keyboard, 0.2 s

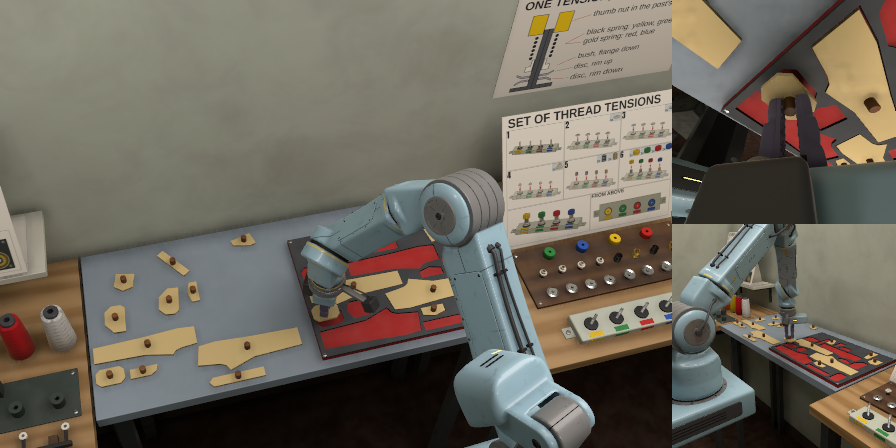R 44 1292 826, 0 100 1, 22 -1 98, 10. Base. Camera 1343, 4 78 63, 100 -5 0

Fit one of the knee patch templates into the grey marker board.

> d7 f2 x10
